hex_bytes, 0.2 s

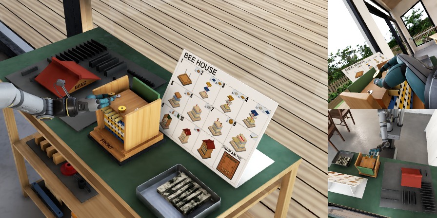R -168 943 1310, 76 10 64, 65 -24 -72, 11, tips 12 22 104, 13 53 105, 5 37 53. Base. Camera 1131, 0 60 80, 100 -1 0

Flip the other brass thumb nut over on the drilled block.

7887F680B8057E6993FFF800800800800800800800800800800800800
